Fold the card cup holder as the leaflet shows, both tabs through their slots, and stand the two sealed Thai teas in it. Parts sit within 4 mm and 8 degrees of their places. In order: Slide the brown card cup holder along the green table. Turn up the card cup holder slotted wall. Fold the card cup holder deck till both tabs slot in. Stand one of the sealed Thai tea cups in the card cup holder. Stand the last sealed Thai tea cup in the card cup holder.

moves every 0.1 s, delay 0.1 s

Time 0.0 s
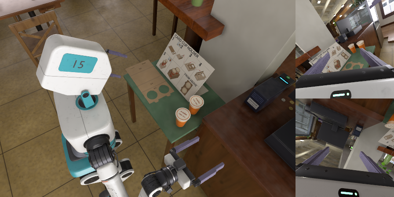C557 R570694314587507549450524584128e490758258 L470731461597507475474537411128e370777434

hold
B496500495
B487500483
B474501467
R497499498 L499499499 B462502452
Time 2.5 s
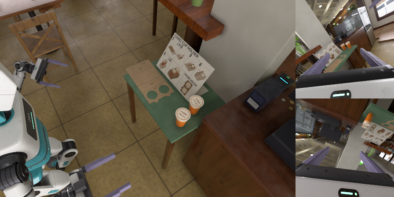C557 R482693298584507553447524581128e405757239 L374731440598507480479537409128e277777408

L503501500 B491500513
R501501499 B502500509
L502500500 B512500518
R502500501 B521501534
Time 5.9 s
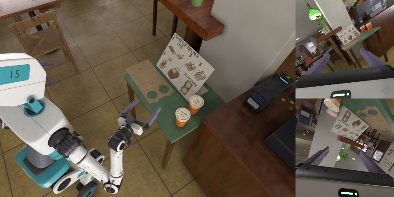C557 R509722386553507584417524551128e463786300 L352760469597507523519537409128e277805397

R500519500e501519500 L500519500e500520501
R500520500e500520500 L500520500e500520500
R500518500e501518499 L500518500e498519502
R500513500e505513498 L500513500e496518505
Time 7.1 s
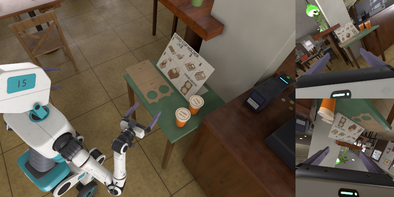C557 R510733390546516587411509545120e469789298 L359773470598510519516526405128e274815404

R505500514501495527487 L538514508483502501500
R504501513502496527500 L538513507483500502500
R503502514502497528494 L539512506483499502500
R502501514503498528500 L539512506483498502500
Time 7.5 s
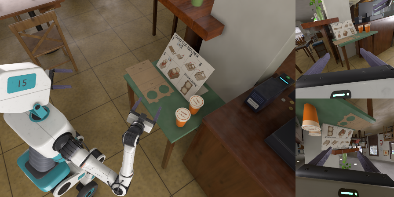C557 R512733396529532590413469539101e476773296 L377779474598516514514501401128e273814418

R502502514504499527494 L539512506482496502500
R502503514505500527500 L540512505482495501500
R502504515506501527494 L540511503483495501500
R501505515506501527500 L539511503483495502500e534509523
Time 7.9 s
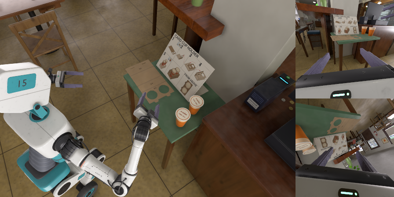C557 R513734403514535593435433535090e477764294 L395784476596522514520475405128e280814431

R501505516506501527493 L539511503482495502500
R501505517507502526500 L540511502481495502500
R501507517508502526495 L540511502481495503500
R500508517508502527500 L540511503482495503500
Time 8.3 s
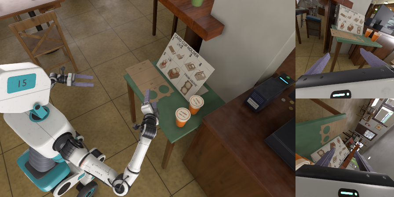C557 R513737410503529596469409528078e478762295 L412789477594530514528450418128e299818439

R500508517508502527494 L540511503483495503500
R500508517508502526500 L540510504483495503500
R500509516509503526494 L540509505483495503500
R500509515508503526500 L540509505483494502500
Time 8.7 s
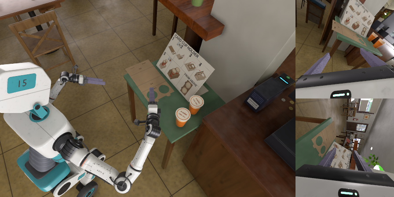C557 R513741418497516599511402516066e478769298 L430794479592537512536432436128e319818443

R499510515508503526494 L540509504484493502500
R499510515508503527500 L541508505484493502500
R499510513508504527494 L541507505485493501500
R498509512508504526500 L540507505485492500500
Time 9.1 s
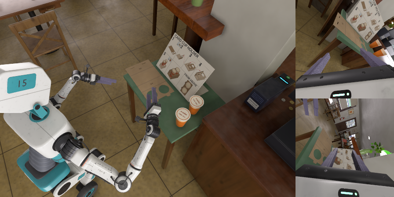C557 R513745424498503600551414503054e477775300 L448798481590543511543420458128e337815443

R498509512508504526494 L540507505485492500500
R498510512507505526500 L541507504485492500500
R498510511507506526493 L541506504485492500500
R497509509508507526500 L539505504486492499500e528483500
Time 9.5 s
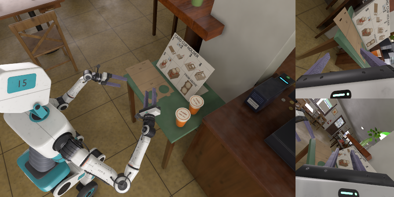C557 R512749429507492599581442490041e475778298 L466801483588546511547413483128e353809441

R496509508508507526494 L536505503487493499500e520481508
R496508508508508525500 L533505503488493499500e515480513
R497508507508508523500 L528504503490494499500e512481513
R499506503505505514500 L516502502494497499500e507489508
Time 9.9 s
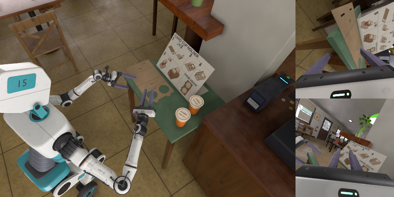C557 R510753433523486596594479474035e477769295 L481804484587547511547412504128e360801445

hold
L501499500500499500500
L500499500
hold
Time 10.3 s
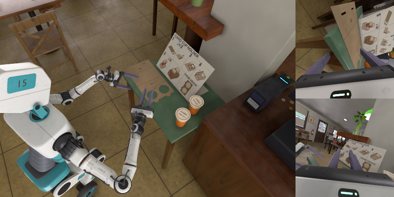C557 R510754433525485596595483472035e477768295 L482804484587547512547412506128e361800446

R499500501500500501500 L501502500
R497502502503503507500 L508509502e500495506
R495505503505506513500 L515517503e503491507
R495508503506507516500 L515518503
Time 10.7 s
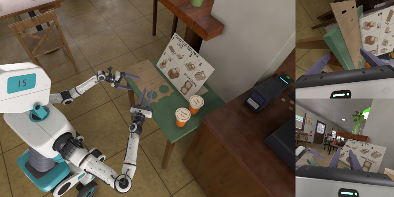C557 R509755434531484594594494468035e478766296 L486808485587547512547412506128e361798447

R494509502506508516500 L513515501
R493509502506508516500 L507513501
R493509503507507516497 L500511500
R494510503508507515500 L493507496
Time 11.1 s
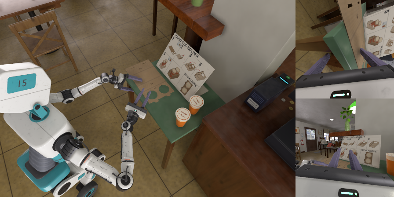C557 R506759435546485588588521458035e478773301 L489813486588547512546412506128e363797446

R493510503508508514497 L486505491
R492511503508508514500e496528521 L479505488
R492511503509508514500e494530522 L475505485
R492512503511508514500e490534524 L474504485
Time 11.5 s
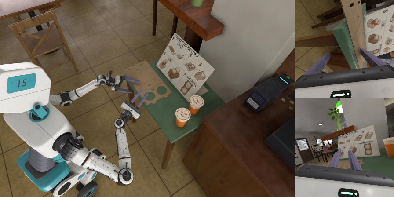C557 R503764436559486579575545452032e476786310 L481813481588545512545411506128e356805444

R490514503511508514500 L475504485
R489515503511508513500 L478505487
R489516504511508512500 L483503489
R488518504512507512500 L490497493
